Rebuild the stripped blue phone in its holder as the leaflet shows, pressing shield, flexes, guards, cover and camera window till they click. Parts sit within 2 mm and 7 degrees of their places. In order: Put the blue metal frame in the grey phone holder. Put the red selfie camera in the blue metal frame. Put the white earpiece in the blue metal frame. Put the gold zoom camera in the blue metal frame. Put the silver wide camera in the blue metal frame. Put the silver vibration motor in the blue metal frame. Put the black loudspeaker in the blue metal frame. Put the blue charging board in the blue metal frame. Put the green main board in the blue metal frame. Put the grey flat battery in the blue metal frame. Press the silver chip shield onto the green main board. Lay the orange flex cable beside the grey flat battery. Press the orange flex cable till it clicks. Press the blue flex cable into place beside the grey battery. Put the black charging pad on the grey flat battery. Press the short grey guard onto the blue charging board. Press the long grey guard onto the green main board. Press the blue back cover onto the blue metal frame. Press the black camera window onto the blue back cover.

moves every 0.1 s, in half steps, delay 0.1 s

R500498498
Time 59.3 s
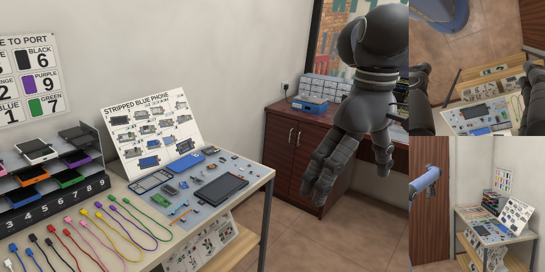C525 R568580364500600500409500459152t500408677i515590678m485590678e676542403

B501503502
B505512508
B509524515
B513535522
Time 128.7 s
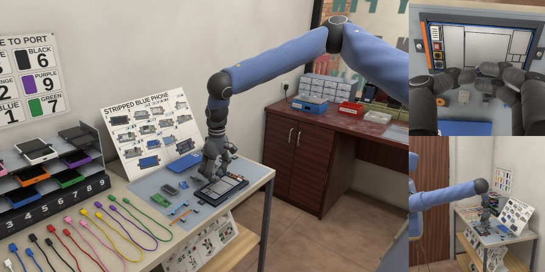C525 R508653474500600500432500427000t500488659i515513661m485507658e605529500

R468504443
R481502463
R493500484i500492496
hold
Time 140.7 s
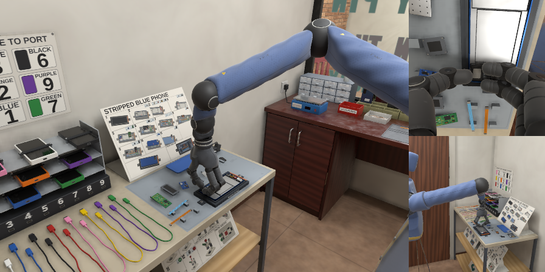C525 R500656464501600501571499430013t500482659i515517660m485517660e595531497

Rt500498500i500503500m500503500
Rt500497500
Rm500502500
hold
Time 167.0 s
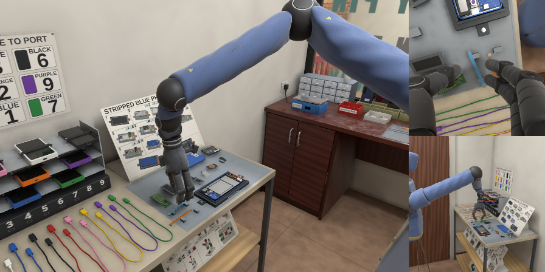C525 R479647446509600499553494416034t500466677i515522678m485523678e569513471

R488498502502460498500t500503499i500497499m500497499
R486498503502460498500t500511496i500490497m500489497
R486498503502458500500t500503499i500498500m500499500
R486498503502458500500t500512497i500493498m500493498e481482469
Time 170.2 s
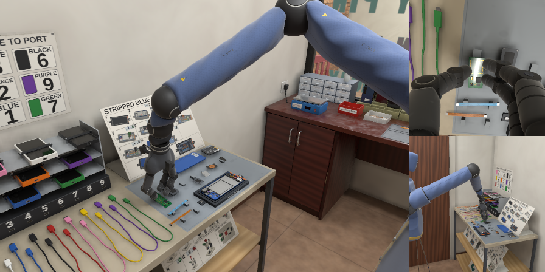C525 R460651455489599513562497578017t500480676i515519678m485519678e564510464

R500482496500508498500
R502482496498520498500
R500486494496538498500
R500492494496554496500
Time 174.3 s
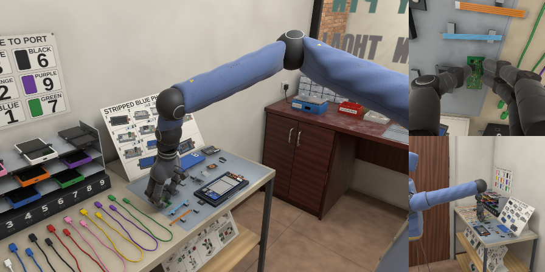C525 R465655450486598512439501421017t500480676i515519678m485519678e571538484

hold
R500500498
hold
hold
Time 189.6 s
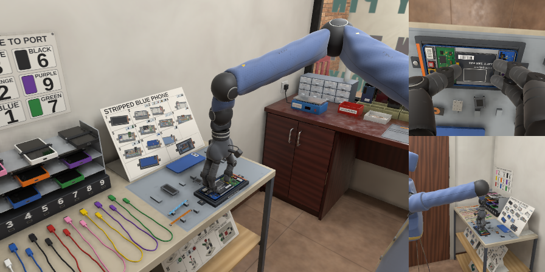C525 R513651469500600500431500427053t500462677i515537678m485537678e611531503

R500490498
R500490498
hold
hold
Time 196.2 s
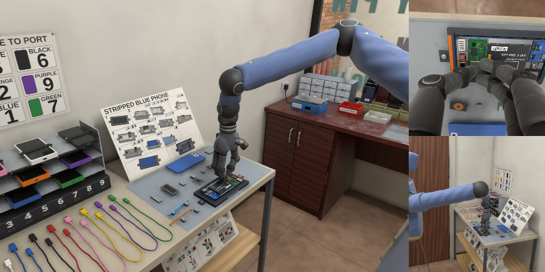C525 R520651483500600500430500429000t500489676i515514678m485509677e621531506

R500502498
R500506498
R500508498
R500510498
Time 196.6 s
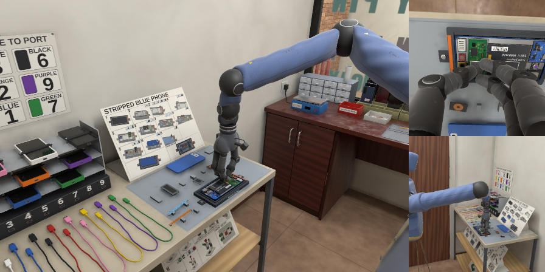C525 R520652483500600500430500429000t500488676i515513678m485508676e621532506

R500514498
R500516498
R502518498t500504499
R502518498i500496499m500501501
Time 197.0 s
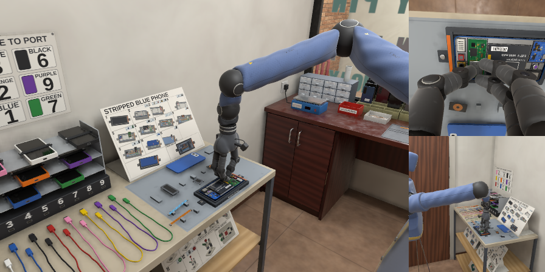C525 R520652483499600500430499429000t500488676i515513678m485508676e621532507

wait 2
R502510498t500503499i500497499
R502502498t500499500i500499500m500504502
R502498498t500496500i500502500m500507502
R502496498t500495500m500508502
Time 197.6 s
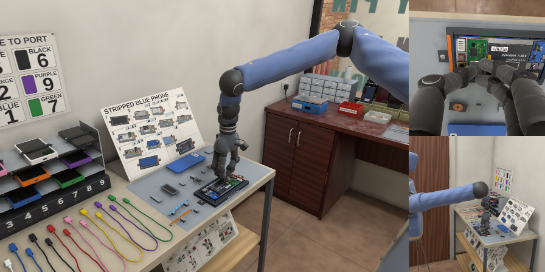C525 R520652483500600500430500429001t500488676i515513678m485508676e621532507

R500494498t500495501i500502500m500508502
R500494496m500508502
R500490496t500498501
R500488498m500501500
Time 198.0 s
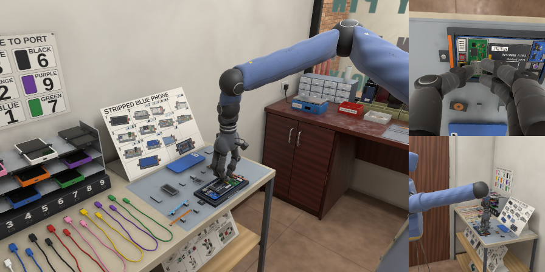C525 R520651483500600500430500429011t500483677i515515678m485517678e622532506

R500490498m500499500
Rm500498500
hold
hold
R498492496
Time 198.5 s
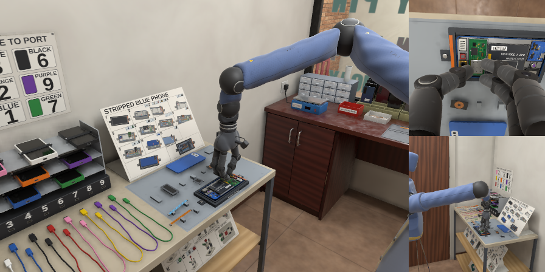C525 R520650483500600500430500429010t500483677i515515678m485516678e622531506

R500484496
R500482498
R500484498e504490498
R500490498
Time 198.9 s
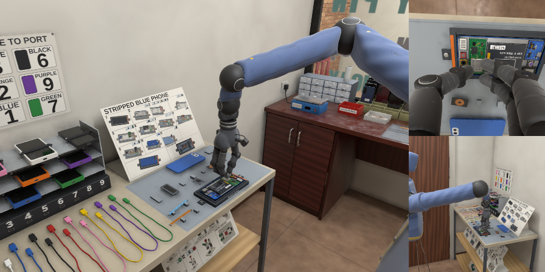C525 R520647483500600500430500429010t500483677i515515678m485516678e622529506

hold
hold
Rt500496500i500504500m500504500
Rt500488500i500513500m500512500
Rt500480500i500521500m500520500
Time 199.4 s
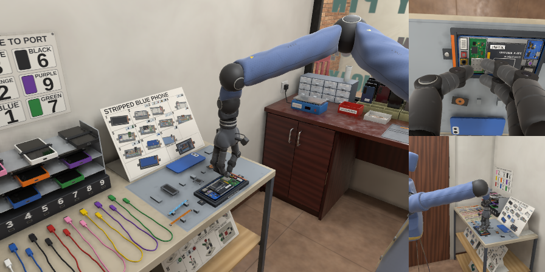C525 R520647483500600500430500429014t500481677i515517678m485517678e622529506

Rt500475500i500526500m500525500
Rt500473500i500527500m500527500
Rt500473500i500527500m500528500
Rt500473500i500527500m500528500
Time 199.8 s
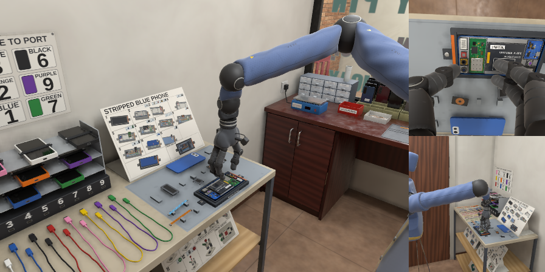C525 R520647483500600500430500429073t500451677i515547678m485546679e622529506

Rt500475500i500527500m500528500
Rt500472499i500528500m500525500
Rt500481500i500522499m500520499
Ri500513499m500513499
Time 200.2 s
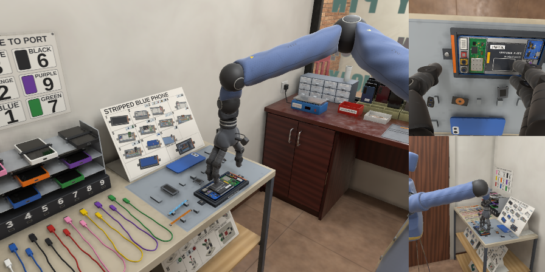C525 R520647483500600500430500429142t500417677i515582679m485581679e622529506

Rt500494499m500507499
R498496496
R490496488
R481498475
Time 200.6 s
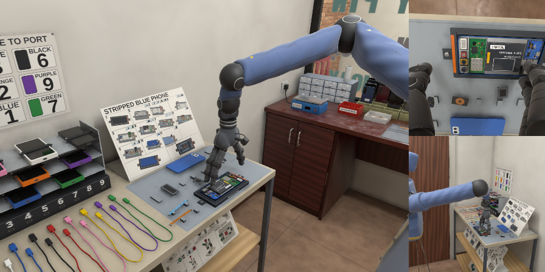C525 R520647483500600500430500429152t500408676i515590678m485591678e621529505

R462498454500500502500
R446498438498500502500
R435498423498500502500e429506479
R429498419498500502500e423500473
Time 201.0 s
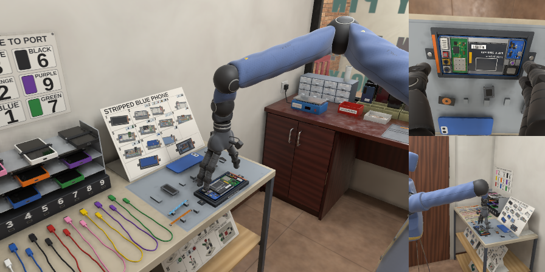C525 R511647473499600499430499429152t500407676i515590678m485591678e610529502

R427496417498500502500
R429496417498500502500
R433500421498500504500
R439502429498500504500e439512474
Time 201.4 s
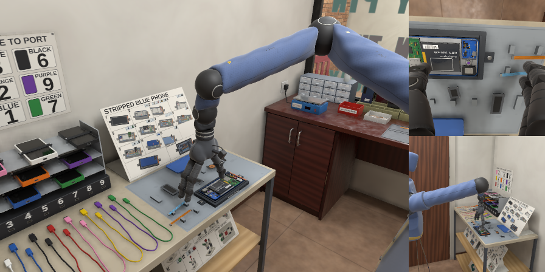C525 R496647455498600498430497429152t500408676i515590678m485591678e593531495

R456504448
R473504467
R487506481
R496504492
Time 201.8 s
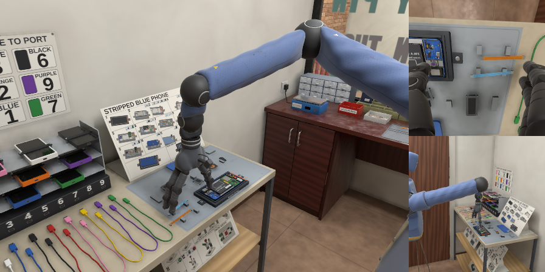C525 R487648446497600497430496429152t500408676i515590678m485591678e585532492

R500502496
R500500498
hold
hold
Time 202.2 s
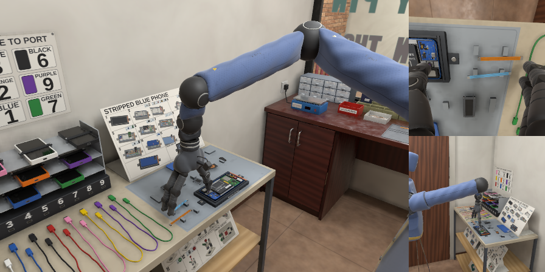C525 R487649445497600497430495429152t500408676i515590678m485591678e585532492

R500502498
R500506498
R500508498
R500506498
hold
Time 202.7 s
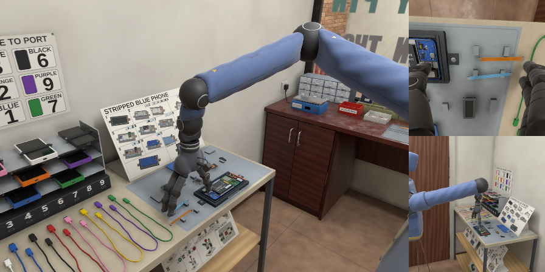C525 R487651445497600497430495429152t500408676i515590678m485591678e585533492

R500502496
hold
Rt500501501
hold
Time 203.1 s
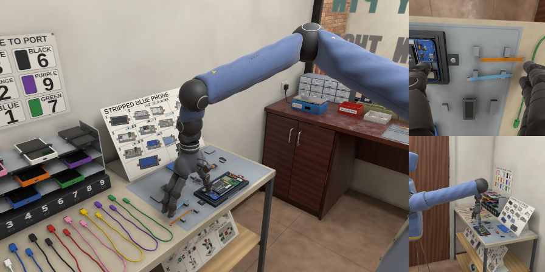C525 R487651445497600497430496429152t500407676i515590678m485591678e584533492

R500500498498500502500
hold
hold
R498502496
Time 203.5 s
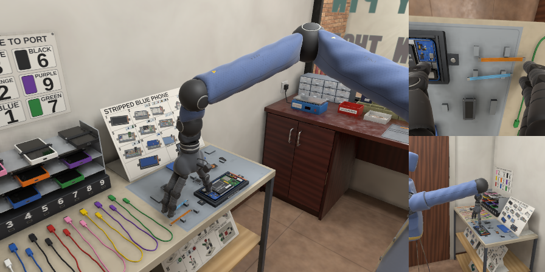C525 R487651445497600497430496429152t500407677i515590678m485591678e585533492

Rt500502500
R498500494
Rt500503501
R500500494
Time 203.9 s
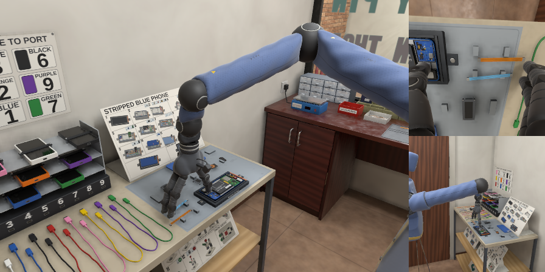C525 R487651445497600497430496429152t500408676i515590678m485591678e584534492

R500498496
R500496496
R500494496
R500488498
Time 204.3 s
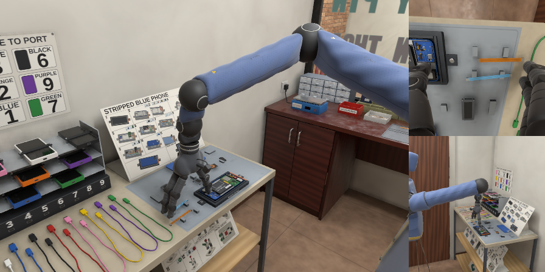C525 R487651445497600496430495429152t500408677i515590678m485591678e585534492

R500482498
R500478498t500499500
R498478496
R498484496
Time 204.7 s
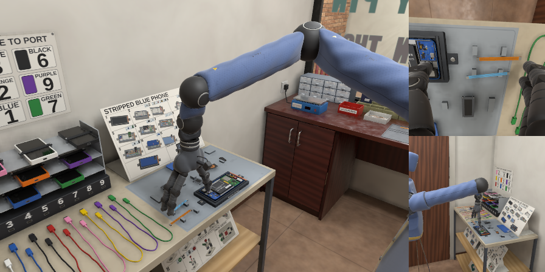C525 R487648445496600496430495429152t500409677i515590678m485591678e586532492

hold
hold
hold
Rt500508499i500491500m500491500
R498498496t500512499i500488500m500487500
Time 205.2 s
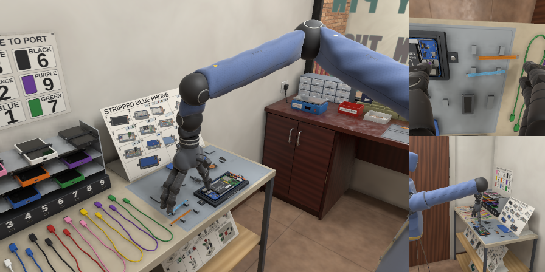C525 R487646445496600496430495429152t500408677i515590678m485590678e586531492

R496498492t500511500i500488500m500488500
R494498490t500509500i500489500m500489500
R492498488502500498500t500507500i500489500m500488500e484496489
R492498488t500507500i500489500m500488500e484494489
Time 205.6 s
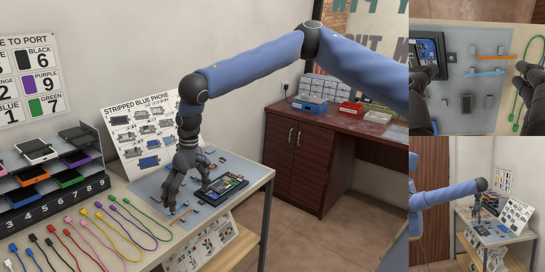C525 R486647444496600496430495429129t500423677i515574678m485574678e584531490

R492496488t500506500i500489500m500488500
R492496490t500507500i500489500m500488500
R492498488t500507500i500488500m500488500
R492498488t500508500i500488500m500489500
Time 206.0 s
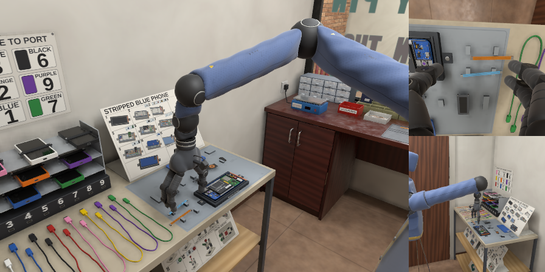C525 R484646441497600497430496429106t500431677i515560678m485559678e582530489

R492498488t500509500i500495500m500495500
R492498488502500498500t500509500i500495500m500496500
R492498488t500510500
R492496488t500500499m500497500
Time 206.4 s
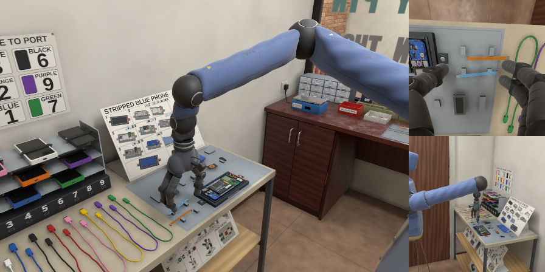C525 R483647439498600497430497429087t500442677i515552678m485551678e579530487

R492496488t500510499i500489499m500490499e490492490
R492498488t500504500i500499500m500501500e489482484
R492498488t500511500i500494500m500495500e487480481
R492498488t500499500i500505500m500505500e487484483
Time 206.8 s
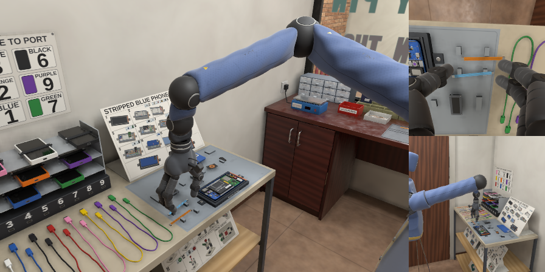C525 R481646437498600498430497429075t500449677i515546678m485547678e577527484

R492498490502500500500t500498500m500503500
R494500490
R494506490
R494510490500500498500
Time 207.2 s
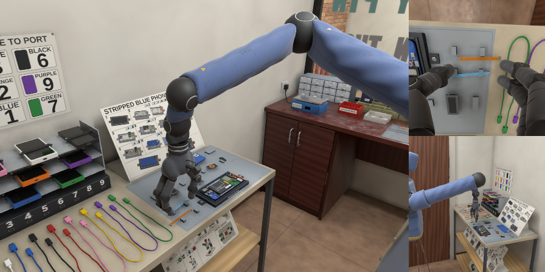C525 R480647435498600499430498429078t500449677i515549678m485549678e575526482

R496516492
R496516494
R498512496
R500508498
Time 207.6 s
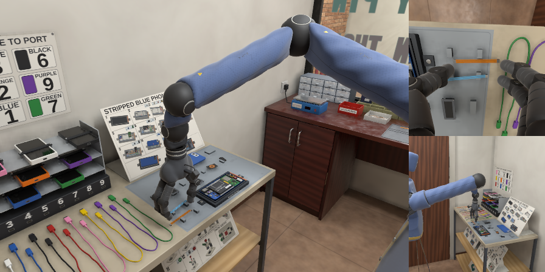C525 R479650434499600498430498429079t500449677i515550678m485550678e572528481

R500504498
hold
hold
R500506496
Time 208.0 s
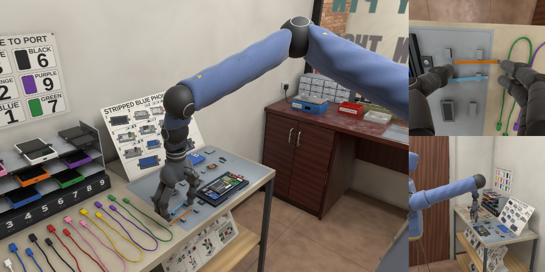C525 R479651434499600498430498429079t500449677i515550678m485550678e572528481

R500514498
R500518498
R500514498
R500508496
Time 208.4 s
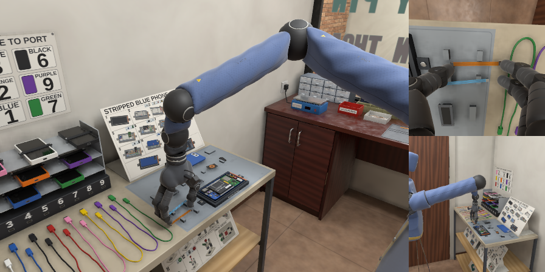C525 R479655434499600498430498429079t500449677i515550678m485550678e572531482

R500504498
R500502498
R500502498
hold
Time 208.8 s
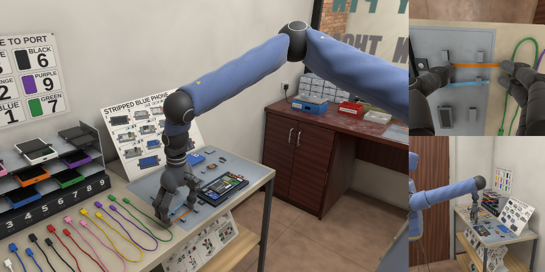C525 R479656434499600498430498429079t500448677i515550678m485550678e571532482

hold
hold
Rt500505500i500495500m500495500
hold
Rt500505500i500495500m500495500
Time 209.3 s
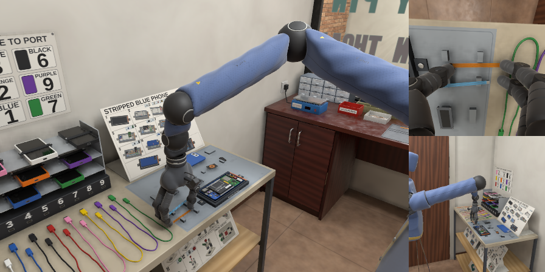C525 R479656434499600499430499429074t500450677i515548678m485546678e571532482

Rt500505500i500500501m500496500
Rt500501500i500499500m500499500
Rt500503500i500497500m500498500
Rt500506499i500494499m500496499
hold
Rm500497500
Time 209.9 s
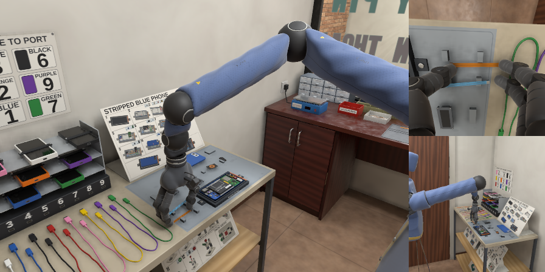C525 R479656434499600499430498429067t500454676i515547678m485542678e571532482

hold
hold
R500498496
R500496496
hold
